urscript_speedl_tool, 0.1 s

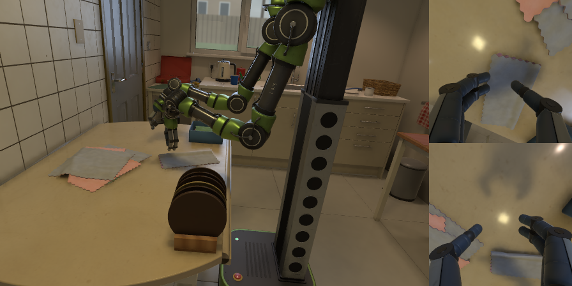R -268 460 1378, -6 100 -4, 88 7 46, 62, tips 0 -40 145, 12 39 147, -12 39 147. L -174 460 1119, -1 100 1, -46 -1 89, 35, tips 0 26 146, 12 -25 146, -12 -25 146. Base. Camera 1342, 2 36 93, 100 -6 0

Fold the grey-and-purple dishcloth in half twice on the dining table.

speedl(in_tool([0.009, -0.001, -0.009, -0.01, 0.02, 0.07]), a=5) # right
rq_move(128) # right
set_thumb([0.000, 0.000, 0.000]) # right
set_index([0.000, 0.000, 0.000]) # right
set_middle([0.000, 0.000, 0.000]) # right
speedl(in_tool([-0.115, 0.139, 0.043, 0.24, 0.00, 0.27]), a=5) # left
rq_move(183) # left
set_thumb([0.000, 0.000, 0.000]) # left
set_index([0.000, 0.000, 0.000]) # left
set_middle([0.000, 0.000, 0.000]) # left
set_base([0.000, 0.000, 0.00])
